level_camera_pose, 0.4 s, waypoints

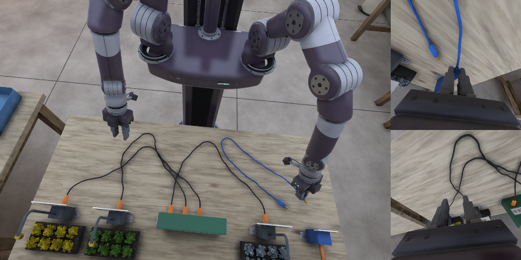R -262 735 347, -11 94 -33, 95 0 -30, 34. L 455 821 140, 18 92 -35, 89 0 46, 14. Base. Camera 891, 4 89 45, 100 -4 0
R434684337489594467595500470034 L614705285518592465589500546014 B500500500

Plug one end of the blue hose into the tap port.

R435684337 L634704271499592460600501499000
